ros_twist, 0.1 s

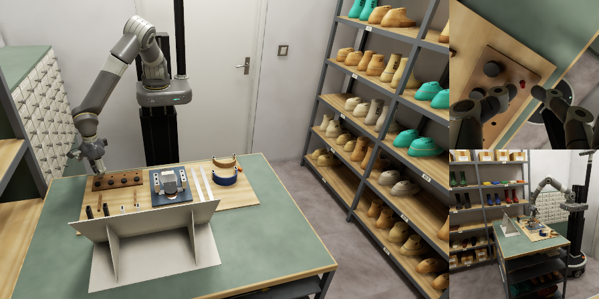R 470 -311 56, -6 -3 -100, -87 -49 7, 20, tips 0 -23 176, 30 122 159, 0 20 178, -30 123 159. Base. Camera 1594 -71 858, -80 25 -55, 27 96 4

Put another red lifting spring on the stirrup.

twist: {linear: {x: -0.004, y: 0.008, z: -0.046}, angular: {x: 0.00, y: 0.00, z: 0.00}}
gripper: {position: 0.020}
thumb: {thumb_x: 0.000, thumb_y: 0.000, thumb_z: 0.000}
index: {index_x: 0.000, index_y: 0.000, index_z: 0.000}
middle: {middle_x: 0.000, middle_y: 0.000, middle_z: 0.000}
ring: {ring_x: 0.000, ring_y: 0.000, ring_z: 0.000}
cmd_vel: {linear: {x: 0.000, y: 0.000}, angular: {z: 0.00}}
